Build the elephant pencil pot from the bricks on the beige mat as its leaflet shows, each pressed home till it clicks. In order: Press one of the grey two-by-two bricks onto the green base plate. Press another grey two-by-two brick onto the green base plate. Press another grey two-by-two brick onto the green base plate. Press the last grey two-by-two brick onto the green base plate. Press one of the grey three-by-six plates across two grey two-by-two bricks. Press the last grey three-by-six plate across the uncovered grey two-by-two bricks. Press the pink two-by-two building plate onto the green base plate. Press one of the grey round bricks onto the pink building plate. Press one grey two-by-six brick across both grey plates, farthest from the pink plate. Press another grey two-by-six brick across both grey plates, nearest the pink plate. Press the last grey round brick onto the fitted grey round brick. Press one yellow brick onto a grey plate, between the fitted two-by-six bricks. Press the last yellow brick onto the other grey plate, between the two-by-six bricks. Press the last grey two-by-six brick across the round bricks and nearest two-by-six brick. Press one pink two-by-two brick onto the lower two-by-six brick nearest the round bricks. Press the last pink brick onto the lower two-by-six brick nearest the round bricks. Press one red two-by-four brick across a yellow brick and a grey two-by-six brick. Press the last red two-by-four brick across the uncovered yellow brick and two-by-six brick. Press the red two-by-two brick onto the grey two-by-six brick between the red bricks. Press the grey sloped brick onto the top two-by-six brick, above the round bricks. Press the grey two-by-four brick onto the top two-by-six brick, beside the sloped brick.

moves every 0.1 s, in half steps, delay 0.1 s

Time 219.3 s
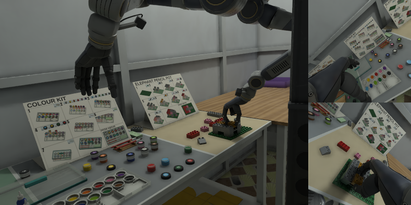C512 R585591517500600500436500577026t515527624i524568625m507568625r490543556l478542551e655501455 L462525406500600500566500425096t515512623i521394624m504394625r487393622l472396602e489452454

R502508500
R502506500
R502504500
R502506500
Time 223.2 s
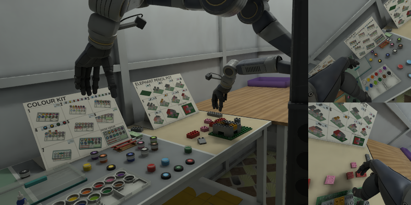C512 R576579550491600499498501600045t514517624i523576625m506577625r490540566l479539560e635530468 L462525406500600500566500425096t515512623i521394624m504394625r487393622l472396602e489452454

R505496568501548496500
R508496579497546495500
R512496590495546495500
R515498597495544495500
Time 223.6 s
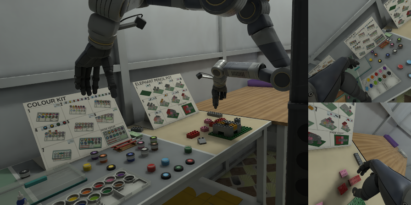C512 R577579563494600501529501596045t514517624i523576625m506577625r490540566l479539560e623538477 L462525406500600500566500425096t515512623i521394624m504394625r487393622l472396602e489452454

R517502599495542497500
R519510598495544497500
R522522592497542495500
R521534586501538496500
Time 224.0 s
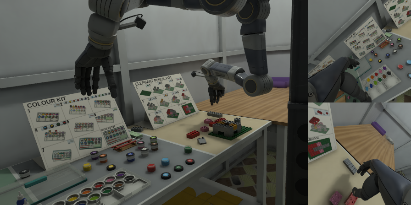C512 R580580585496600498560504580045t514517624i523576625m506577625r490540566l479539560e603544496 L462525406500600500566500425096t515512623i521394624m504394625r487393622l472396602e489452454

R522544574503534496500
R521548559505528495500
R513546537505518497500
R507540516502508498500
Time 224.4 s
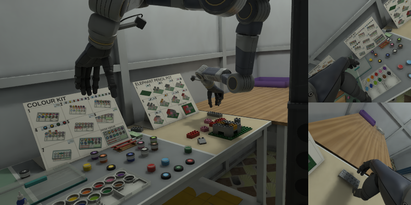C512 R585590603500600499580501560045t514517624i523576625m506577625r490540566l479539560e592542513 L462524406500600500566500425096t515512623i521394624m504394625r487393622l472396602e489452453

R504524503
hold
hold
hold
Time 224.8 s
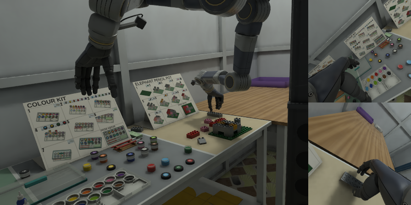C512 R586594604500600500581500559045t514517624i523576625m506577625r490540566l479539560e591542514 L462524406500600500566500425096t515512623i521394624m504394625r487393622l472396602e489452453

R500516498
R500534498
R502536498
R502526498t501504500i500497500m500497500
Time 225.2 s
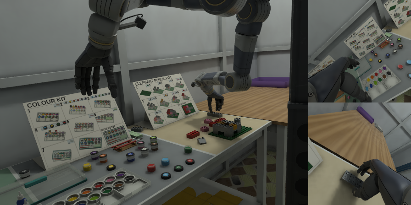C512 R586598604500600500581500559045t514517624i523576625m506577625r490540566l479539560e591542514 L462525406500600500566500425096t515512623i521394624m504394625r487393622l472396602e489452453

R500514498t501512500i500489500m500489500
Rm500489500
Rt500504500i500496500m500496500
Rt500509498i500497499m500497499r500500499l500500499
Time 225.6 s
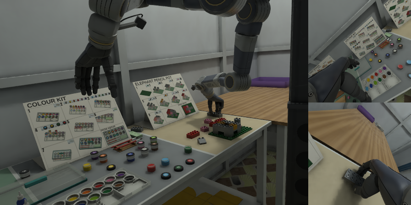C512 R586602604500600500581500559029t515525624i523569625m506569625r490540566l479539560e591542514 L462524406500600500566500425096t515512623i521394624m504394625r487393622l472396602e489452453

Rt502524492i499491497m500491496r500500497l500500497
Rt504535486i498484495m499484493
Ri498483495r500500497
Rt504534486i498481494m499482492r500500497l501501498
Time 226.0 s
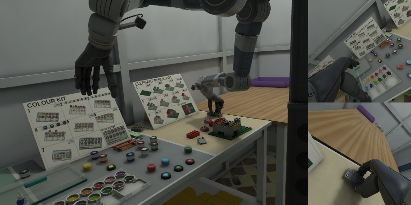C512 R585602604500600500581500559026t515528624i523568625m506568625r490540563l479539557e591542514 L462525406500600500566500425096t515512623i521394624m504394625r487393622l472396602e489452453

Rl501501498
R502498498r500500497l501501498
R502490498t503533486m499483493r500500497l500500498
R502480498t503532487i498483495m499483494l500500498
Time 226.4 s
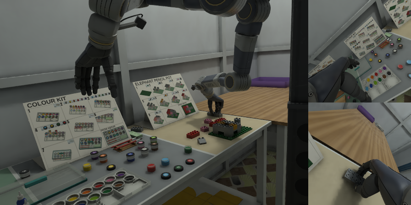C512 R586602604500600500581500559025t515527624i524568625m506568624r490540560l479540555e591542514 L462525406500600500566500425096t515512623i521394624m504394625r487393622l472396602e489452453

R500468498t503531488m499484494r500501498l500500498
R501456496500498500500t503530488l500501498
R504440480500486500500t503529489i498484495m499485494
R506430458500474500500t503528489i498485495r499501499
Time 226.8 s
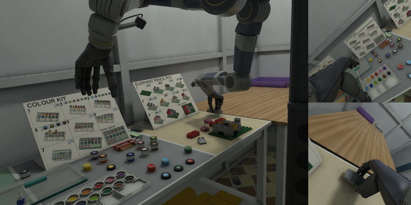C512 R586595604500600500580500559026t515527624i524568625m506568625r490541558l479541552e592542513 L462524406500600500566500425096t515512623i521394624m504394625r487393622l472396602e489452453

R506446440500462500500t503528490i498485496m500486495l500501499
R508470428500452500500t503527491r499501499
R510486422500448500500r500501499
R507492424500450500500r500502499
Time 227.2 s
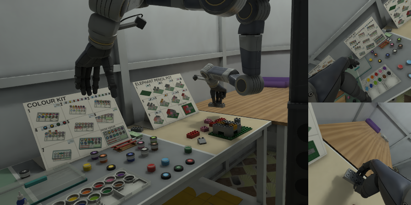C512 R587584590500600500557500582026t515527624i523568625m507568625r490542556l478542551e605544493 L463525406500600500566500425096t515512623i521394624m504394625r487393622l472396602e489452454

R507494424500450500500
R509494424500450502500t503526491i499487496m499488495
R509494424500450502500
R509494424500450500500t502525491
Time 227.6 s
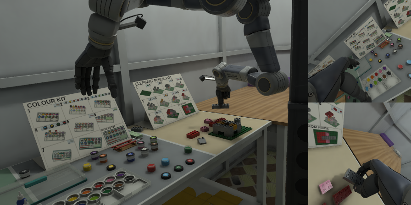C512 R588583575500600500527500596026t515527624i523567625m507568625r490543556l478542551e616540479 L462525406500600500566500425096t515512623i521394624m504394625r487393622l472396602e489452454

R509494424500450500500t502526491
R509494424498450500500
R509494424498450500500
R509496424500450502500
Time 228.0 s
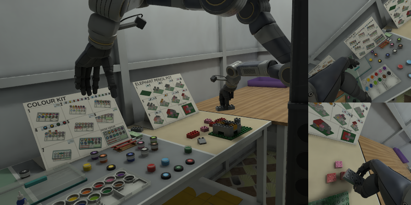C512 R590581559501600500489500599026t515527624i524567625m506568625r490543556l478542551e631529463 L462525406500600500566500425096t515512623i521394624m504394625r487393622l472396602e489452454

R509496424500450502500
R509498426500452500500
R508506432500454500500
R508516442500460502500
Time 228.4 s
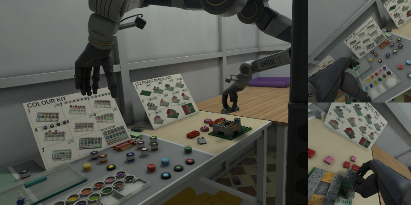C512 R592580542501600501453500588026t515527624i524567625m506568625r490543556l478542551e650511459 L462525406500600500566500425096t515512623i521394624m504394625r487393622l472396602e489452454

R508528463500476502500
R503534484498490500500
R499524494
R500508498
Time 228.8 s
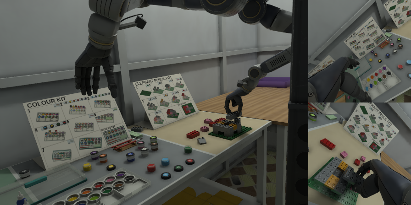C512 R592586534500600500436500577026t515527624i524567625m506568625r490543556l478542551e660503464 L462525406500600500566500425096t515512623i521394624m504394625r487393622l472396602e489452454

hold
hold
hold
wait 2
R504500499
